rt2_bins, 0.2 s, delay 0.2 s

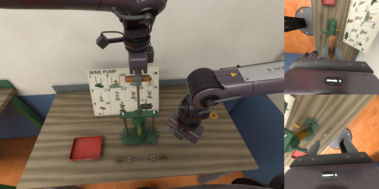R 317 -197 261, 0 0 -100, -78 -63 0, 80. L 461 -63 461, 0 0 -100, 99 -10 0, 19. Base. Head -10 50. Camera 131 -16 783, 63 -12 -77, -18 -98 0

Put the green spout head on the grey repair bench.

0 128 128 128 128 128 128 69 127 129 150 128 128 128 255 128 128 128 128 128
